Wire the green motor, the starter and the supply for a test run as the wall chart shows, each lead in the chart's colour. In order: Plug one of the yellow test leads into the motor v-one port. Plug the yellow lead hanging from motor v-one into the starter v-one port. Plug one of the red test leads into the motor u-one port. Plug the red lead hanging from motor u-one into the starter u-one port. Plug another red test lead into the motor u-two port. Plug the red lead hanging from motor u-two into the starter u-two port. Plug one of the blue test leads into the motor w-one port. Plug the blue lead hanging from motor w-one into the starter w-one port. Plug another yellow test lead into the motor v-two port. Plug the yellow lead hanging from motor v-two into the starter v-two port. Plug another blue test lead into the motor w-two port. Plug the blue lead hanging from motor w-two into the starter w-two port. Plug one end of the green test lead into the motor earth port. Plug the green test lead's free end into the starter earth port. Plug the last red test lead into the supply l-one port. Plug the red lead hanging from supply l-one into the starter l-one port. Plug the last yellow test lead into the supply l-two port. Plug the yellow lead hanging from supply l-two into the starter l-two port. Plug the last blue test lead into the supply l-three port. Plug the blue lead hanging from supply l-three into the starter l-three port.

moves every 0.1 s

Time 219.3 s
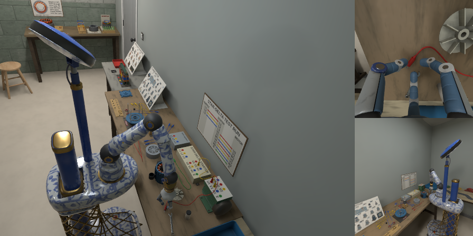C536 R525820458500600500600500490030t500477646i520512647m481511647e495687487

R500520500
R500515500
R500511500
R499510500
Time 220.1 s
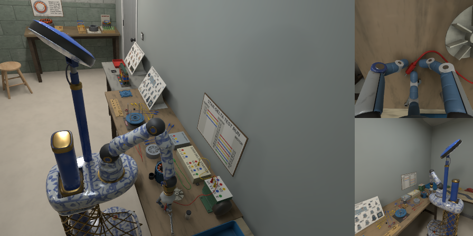C536 R525826458500600500600500490026t500478645i518511645m483510645e498691484

Rt500518492i479487487m520488487
R501507500t500520489i478487483m521487483
R499507500t500519490i480488484m517488486
Rt500519491i481488485
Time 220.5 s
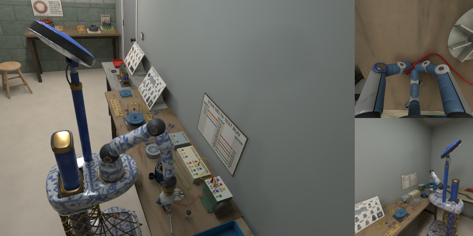C536 R524827458499600500600501490005t500485641i507506640m495505639e499691484

Rt500518492i482487486m516488487
R501506500t500517492
R501506500t500516492i483487487m515488488
Rt500515493i484488488m513489489
Rt500513494i486489490m512490491
R501505500t500515493i484488488m514488489
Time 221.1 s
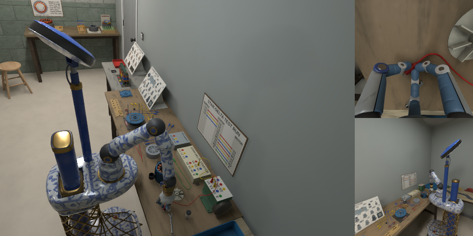C536 R524827458499600500600501490005t500486642i507507641m495506640e499691483

R501499500t500517491i481486485m516487486
R501493500t500518490i480486484m517487485
R500486500
R499481500t500514493i486490490m512490490
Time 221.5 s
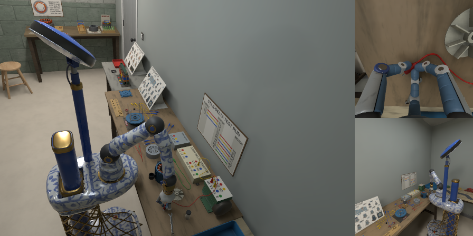C536 R524823458500600500600500490005t500486642i507506641m495506640e497689484

R500478500t500511495i489491492m509491493
R500478500
R500485500t500513493i487490490m511491491
Rt500513493i489491491m510491492
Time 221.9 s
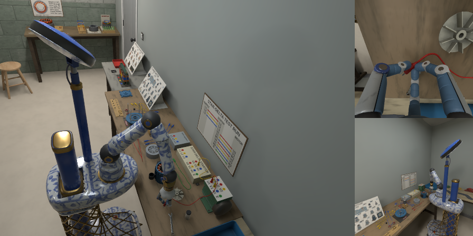C536 R524816458500600500600500490005t500485643i507506641m495506641e491684487

Rt500515493i487490491m511490492
hold
R500498500
R501486501499501500500t500514493i487490491m510490492
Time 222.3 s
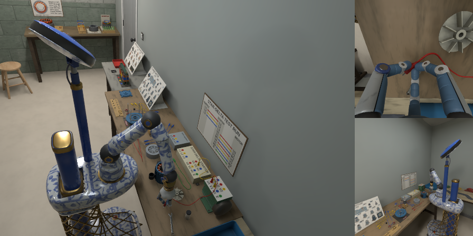C536 R524815458500600499600500490005t500486644i507507642m495506641e491684487

R501471501498504500500t500513493i488490491
R503456502497510499500t500514492i487490490m511490491
R505447502496517498500t500517491i484488488m513488489
R508444503496522498500t500519489i482487485m515487486
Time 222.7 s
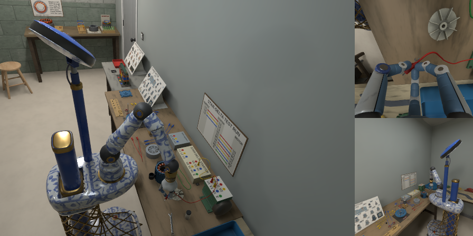C536 R526796459502600495596497473005t500486644i507507642m495506641e480676494

R509444504496525498500t500520488i481486484m516486485e466484518
R510443504496526497500e467486514
R510444507497526496500m516486486
R512449516500524494500
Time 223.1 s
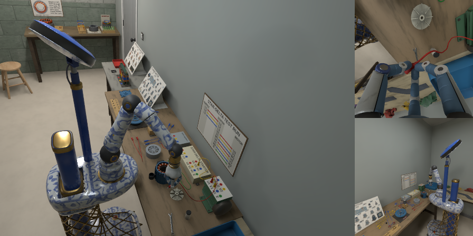C536 R530772461505599490580490440005t500486644i507507642m495506641e465669499

R515456528503522492500
R516468540507517490500
R517480549510512489500
R517488553512508488500
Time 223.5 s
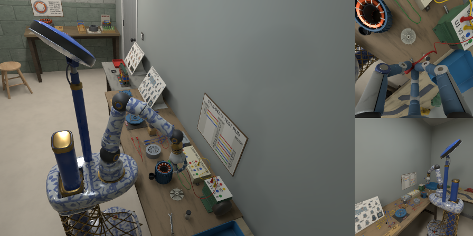C536 R537760479518598498563487423005t500486643i507507642m495506641e453666496

R517492555513506488500
R517493555513506488500
R517493555513505488500
R517493555514505488500
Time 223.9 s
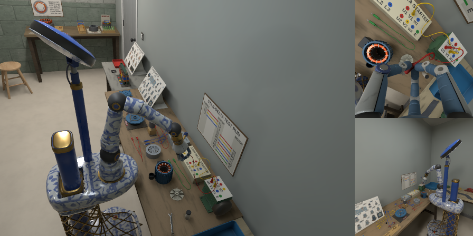C536 R545757502535593513554491416005t500486643i507507642m495506641e449665493

R517493555515505488500i482487485
R517493555514505488500
R518495555514506488500
R518501554512508486500
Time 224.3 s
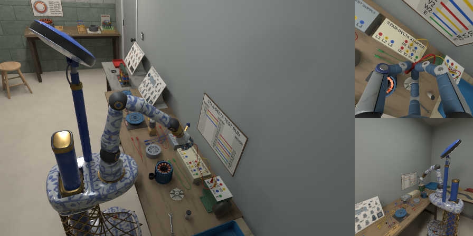C536 R553754526551582526546500411005t500486643i507507642m495506641e449665496

R518509550509511485500
R516518541504514484500
R515526530500516483500
R513532521497518482500e525515530
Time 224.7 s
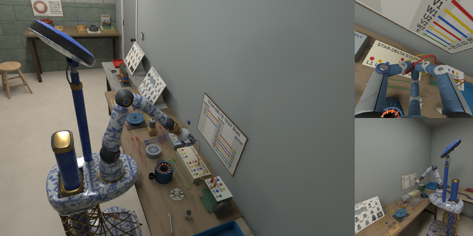C536 R560761540570569519530497405005t500486643i507507642m495506641e454668509

R513536515496518481500e529522539
R513539512495518480500
R515539512495516478500
R518538508495513477500
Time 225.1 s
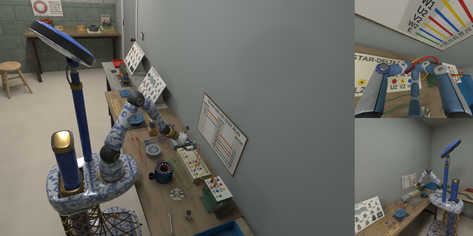C536 R567778546589544493500485401005t500486643i506507642m495506641e466681529

R521538504494509478500
R520542501494505481500
R517546499494502486500
R510542498496500492500m517487485
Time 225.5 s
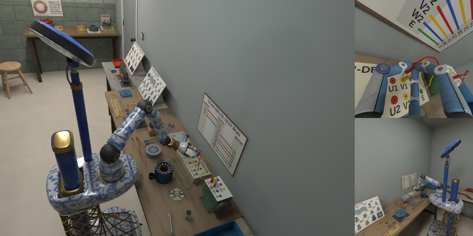C536 R575795546596522484489479403004t500486643i506507642m495506641e476706548

R504533498
R500519499
Rt500515492i488490491m511490491
Rt500513493i490491493m509491493
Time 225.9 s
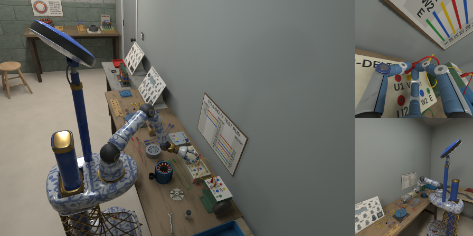C536 R576802546597520484489479403005t500486643i507507642m495506642e480715551

hold
hold
R498502502500500499500
R494505504
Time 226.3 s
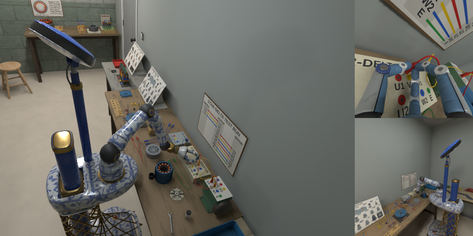C536 R575802546597520484489479403005t500486644i507507642m495506642e480715552

R494507505499500499500
R497506503
hold
hold
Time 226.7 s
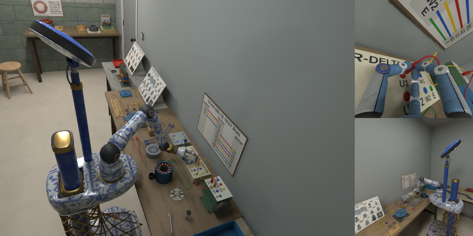C536 R574804547597519484489478403005t500486644i507507642m495506642e479718553

R499500500
R499502500500500499500
R500504500500500498500
R501504500
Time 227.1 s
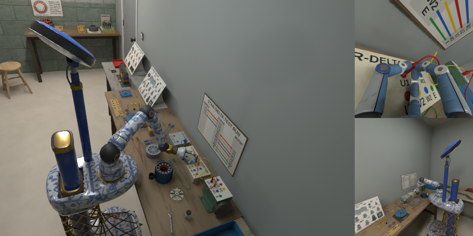C536 R574805547597517484488478403005t500486644i507507642m495506642e479719554

R501503500
R501502499
R501503499t500515491i487488490m512490490
R500503499t500518489i484487487m514488488
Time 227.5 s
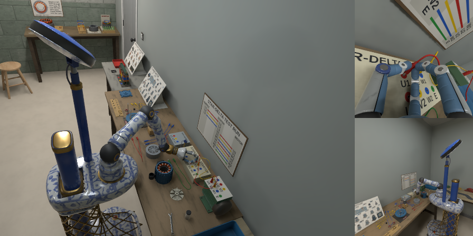C536 R574806547597517484488478403005t500486643i507507643m496506642e480720554

R499503499500501500500t500520487i481485484m516487485
hold
R500503500t500519488
hold
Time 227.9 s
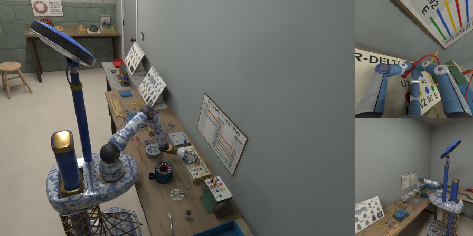C536 R574806547597516483487479403005t500487643i507507643m496507641e480721554

hold
R501499499500499503500
R503495500500499506500
hold
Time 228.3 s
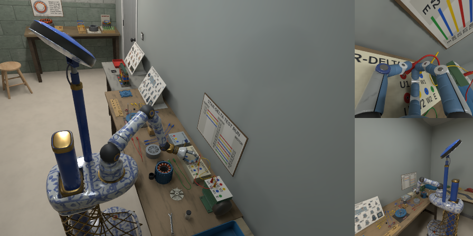C536 R575805547596521484489478403005t500487643i507507642m496507641e480718553

R501500500t500514492i488489490m511490491
Rt500512494i490490492m509491493
hold
hold
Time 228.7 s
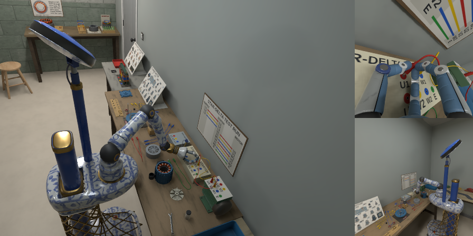C536 R575805547596521484489478403005t500486644i507507643m495506642e480717552

R501500499502501502500
R502501498505501502500
R503502497504501502500
R502503498
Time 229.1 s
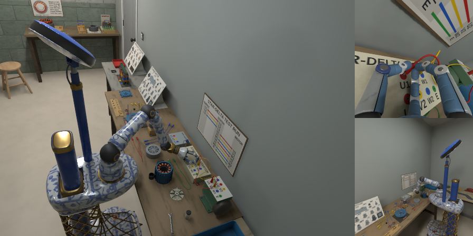C536 R576806547596525484488482402005t500486644i507507643m495506642e481716551

R501503499500500500500
hold
R500503499t500516491i486488489m511490490
Rt500518489i484487487m514488488
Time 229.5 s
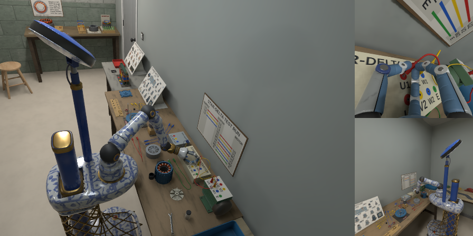C536 R576806546596524484488482402005t500486644i508507643m496506642e482717551

Rt500520487i481485484m516487485
hold
Rt500519488
hold
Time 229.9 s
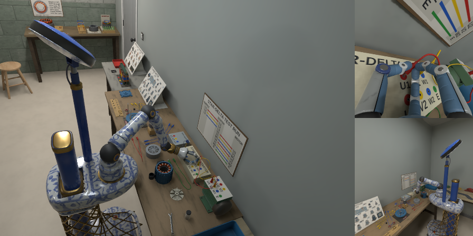C536 R576806546596524484488482402005t500487643i507507643m496507641e482717551

R499502500500500501500t500520487i480484482m517486484
R497501500500500504500t500521487i478484481m518485483
R494501500501500508500t500521486m519485482
R492502501501500509500
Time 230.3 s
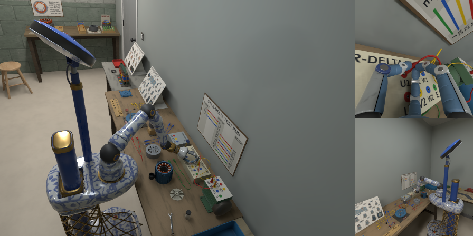C536 R575806547594530484489483402004t500487643i507507642m496507641e481714550

R492504502501500509500
R493505502
R495506501500500504500
R497506501t500522486i477483480m519483481
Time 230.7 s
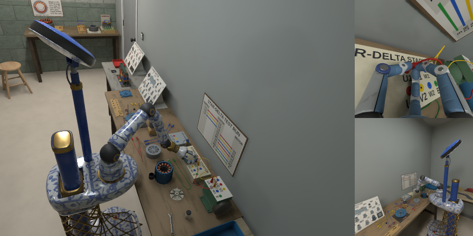C536 R573807547592536484490483402004t500488642i507507642m497507641e481711548

R498507501
hold
hold
Rt500520487i476483479m518484482
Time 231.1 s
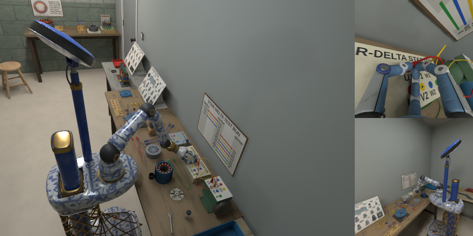C536 R573808547592536484490483402003t500489642i508507643m498507641e481711548

hold
Rt500516490i480485483m515487486
R500502500t500507497i492494495m506495496
R500500500500500503500t500499500i500500501m499500500
R501498499500499512500t500499500i501500500m499501500
R503495498501499522500t500498500i501500499m498501500
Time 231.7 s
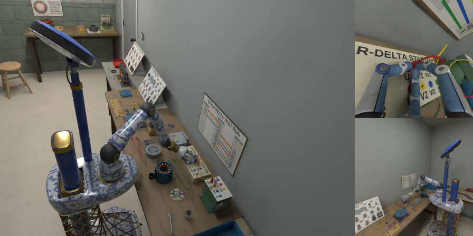C536 R573808547589543485492482402007t500487642i510509644m496507641e481708546

R503494498501499526500t500498500i501500499m498502500
R503494499501499526500t500496500i502501499m497502500
R502495501502498524500i502501500
R503495502503497523500e527483454
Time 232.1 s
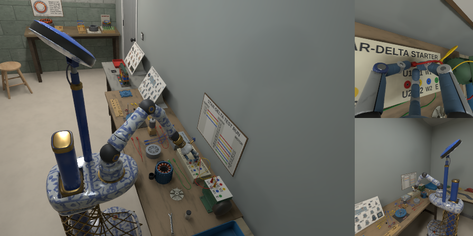C536 R573807547569571487500483402012t500483643i511510643m494509641e482698537

R504495502503497524500t500497502i506502502m492502503
R505494500503497526500t500499501
R504493501503497529500i507501502
R504493501504497531500t500498501i507502502m495501501
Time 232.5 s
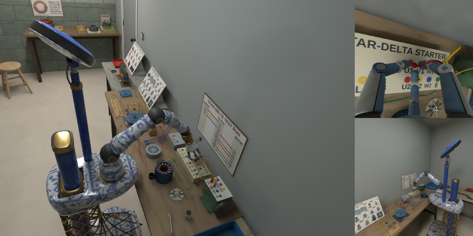C536 R574805547541591492508487401020t500482644i515511644m487511644e498697513

R504494501505496531500t500496502i509502503m495501502
R503495501504497523500t500496502i510502503m495501502
R501498500502498511500t500497502i509501503m496501502
Rt500498501i508501502m497501501
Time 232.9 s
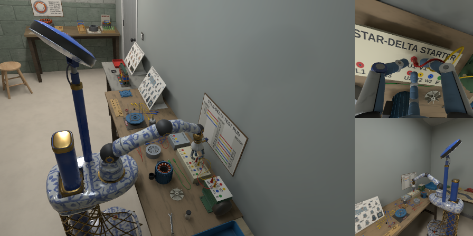C536 R574804548511599498515496401030t500477646i521512647m481512646e508707504

R500500500501500501500
hold
hold
hold
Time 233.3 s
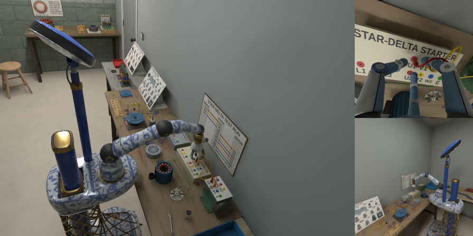C536 R575804548511599498515497401034t500476646i524513648m480512647e509708503

Ri502500500
Rt500502500i498499500m502499500
Rt500505500i494497499m504497500
Ri494497499
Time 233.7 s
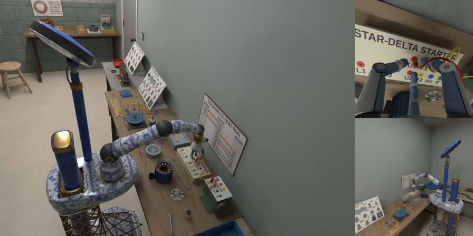C536 R574804548511599498515497401032t500477646i523513647m480512647e509708503

Rt500505500i494497499m504497500
Rt500505500i495498500m504497500
Rt500505500i495498500m504497500
Rt500505500i496498500m505497500
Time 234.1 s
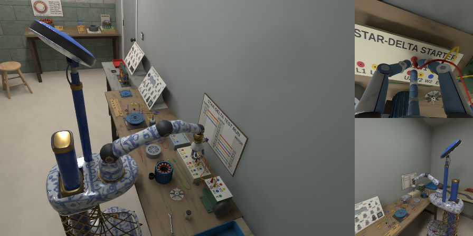C536 R575804548511599498515497401018t500484647i516509647m485508647e509708503

Rt500505500i495497500m505498500
Ri495497500m504498500
Ri495497500
Rt500505498i494496497m507496497
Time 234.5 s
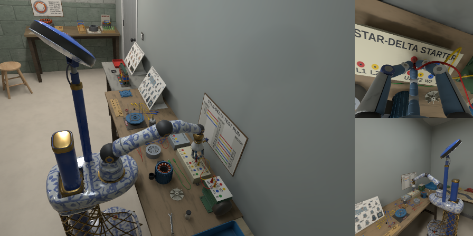C536 R575804548511599498515497401007t500490647i511507647m491505647e509708503

R501499499t500501500i498498499m501499500e502502496
R502498498i498499499e503503494
R502501498t500499500i498499499e504505494
R501505500i497498499m500501500e504506496
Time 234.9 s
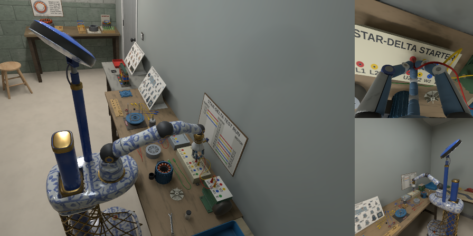C536 R575803547510599498515497401005t500490647i510506647m491505647e510709501

R500508500e504506498
R500511500t500500501
R500513499
R500515499
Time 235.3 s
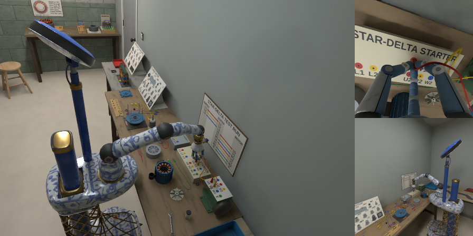C536 R575805547511599499515497401004t500490646i510506647m491505646e511710501

Ri497498500
R500511499t500499501
hold
Rm500499500
Rt500496501i499499499m498500500
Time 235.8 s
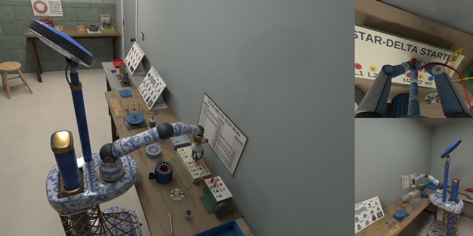C536 R575805547511599499515497401005t500490646i509506647m491506646e511710501

R500506499t500490500i504502499m492503500
R500500500t500483500i511505499m486507500
R499485501i513507500
R498471501t500495500i512507501m495504500
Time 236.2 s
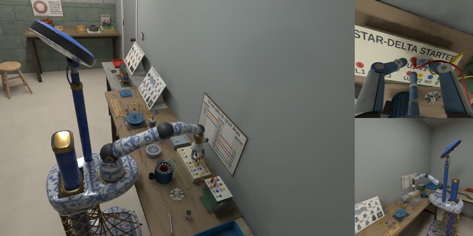C536 R575802548511599498515497401031t500474647i518510645m479512646e510710501

R493460502502495497500t500502500i509505501m500501501
R486458505504488494500
R478468509504479491500i501501501m501499500
R473484512503472488500i497498501
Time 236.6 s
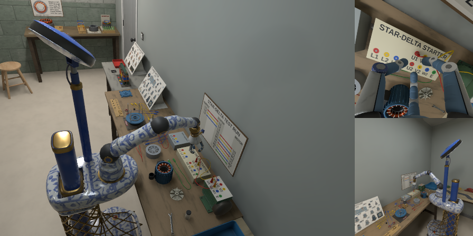C536 R569787551521598506536498407033t500477647i524514647m480512647e503696495

R471495513501468486500i496498500
R470500513500468485500
R471503513499469484500i498499500e475476501
R471504513498469483500
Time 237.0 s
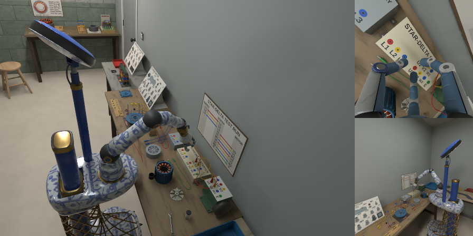C536 R557787557538591519572484432030t500477647i520512647m480511647e492685492

R471504513496469483500
R471504513494470484500
R473504513493472487500
R474503513492474489500
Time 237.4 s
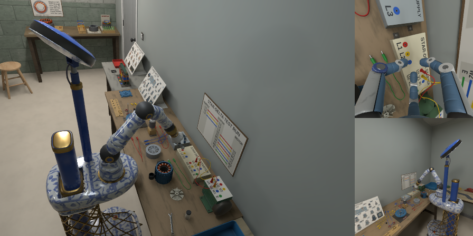C536 R545789563547584529587462470030t500477647i520512647m480511647e482678499

R475503512491474489500
R474503513490473489500
R473503514489471490500
R472503515488469492500
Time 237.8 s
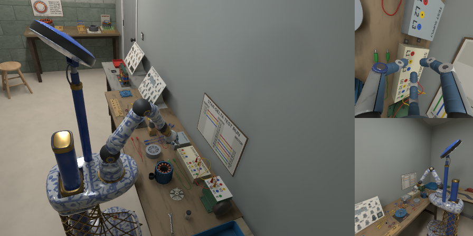C536 R534790569546581535584447512030t500477647i520512647m480511647e477676503

R471503515487468493500
R472503515487467494500
R472503515488467494500
R472503515489467494500
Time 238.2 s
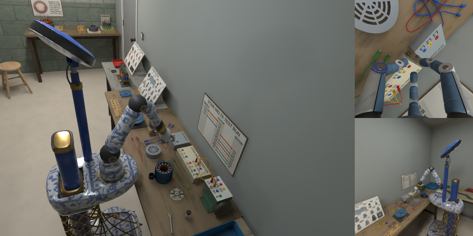C536 R522791576536584540561446558030t500477647i520512647m480511647e471674508

R472504514490467493500
R471504514491467493500
R472504514492467493500
R472503515493466492500
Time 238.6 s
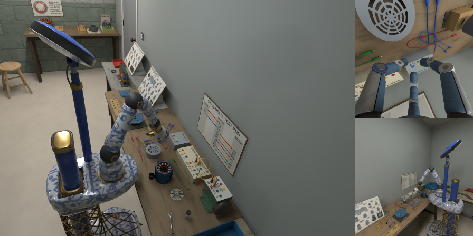C536 R509793582525586544519451585030t500477647i520512647m480511647e466673513

R472503515494466492500
R471503514495466492500
R471503515494466491500
R472503516494467491500
